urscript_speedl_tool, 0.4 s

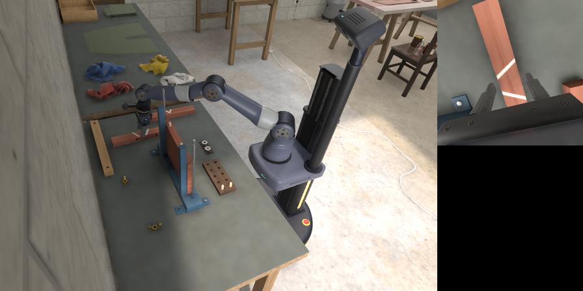R -330 985 1186, -16 98 -7, -43 0 90, 61. Base. Camera 1789, 5 67 75, 100 -7 0

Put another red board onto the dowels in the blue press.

speedl(in_tool([-0.010, -0.002, 0.056, 0.00, -0.01, -0.02]), a=5)
rq_move(113)
set_base([0.000, 0.000, 0.000])
